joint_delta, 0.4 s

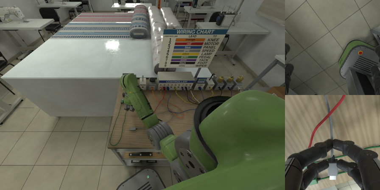R joints -1 -8 63 59 121 148 -7, 513 -188 65, 1 2 -100, -62 79 1, 0, tips 19 -4 147, 18 5 147, -18 14 146, -18 -14 145. L joints 54 -18 55 77 62 -150 120, 299 500 26, 0 0 -100, 38 -93 0, 126, tips 18 74 147, 18 -74 147, -18 -74 147, -18 74 147. Torso joints 726. Base. Head -30 50. Camera 99 -38 719, 56 -32 -76, -50 -87 0

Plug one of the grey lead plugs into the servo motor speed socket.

R526658383451469525741500t500529480i500460470m500462477r500538476 L500499500500500500500500 B500500500
